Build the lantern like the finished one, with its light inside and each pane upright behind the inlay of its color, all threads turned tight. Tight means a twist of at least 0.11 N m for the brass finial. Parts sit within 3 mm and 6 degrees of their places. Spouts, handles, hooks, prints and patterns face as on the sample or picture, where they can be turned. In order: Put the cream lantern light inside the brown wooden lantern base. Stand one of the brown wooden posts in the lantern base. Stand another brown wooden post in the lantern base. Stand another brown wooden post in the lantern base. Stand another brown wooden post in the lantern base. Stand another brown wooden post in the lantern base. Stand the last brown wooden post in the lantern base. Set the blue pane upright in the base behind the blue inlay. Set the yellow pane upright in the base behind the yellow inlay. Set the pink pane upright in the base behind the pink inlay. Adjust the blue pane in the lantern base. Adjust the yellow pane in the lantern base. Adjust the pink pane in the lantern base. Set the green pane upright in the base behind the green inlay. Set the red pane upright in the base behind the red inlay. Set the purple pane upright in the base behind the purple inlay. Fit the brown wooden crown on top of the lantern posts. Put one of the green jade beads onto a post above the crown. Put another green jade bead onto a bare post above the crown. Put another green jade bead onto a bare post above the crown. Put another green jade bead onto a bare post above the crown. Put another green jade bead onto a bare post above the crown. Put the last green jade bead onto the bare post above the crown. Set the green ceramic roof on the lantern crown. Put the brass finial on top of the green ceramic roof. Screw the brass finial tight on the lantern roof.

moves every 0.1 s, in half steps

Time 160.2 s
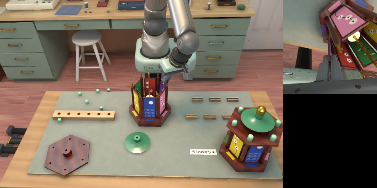C542 R520661449470592525413484454003e516550501

R502512504
R502510499
R496506497
R492502497
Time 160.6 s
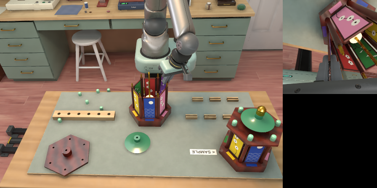C542 R520662449471593524413485454003e517550501

R489502501
R491502504
R496504500508500503500
R497506490518500504500
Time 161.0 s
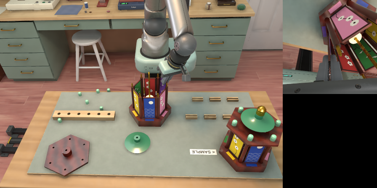C542 R519663449472592527412487454003e516550500

R494506487520500499500
R491504491514500493500
R488506495509500491500
R488508495507500492500
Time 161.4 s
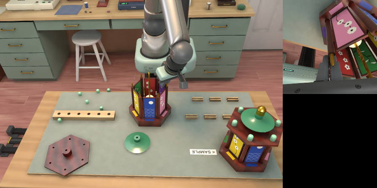C542 R518664446478591536412497453003e514553494

R492508497504500496500
R497508499
hold
R498508501
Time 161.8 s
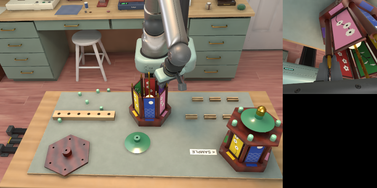C542 R517664446479590537412499453003e514554492

R498508501500500500500
hold
R499508503
R499502503
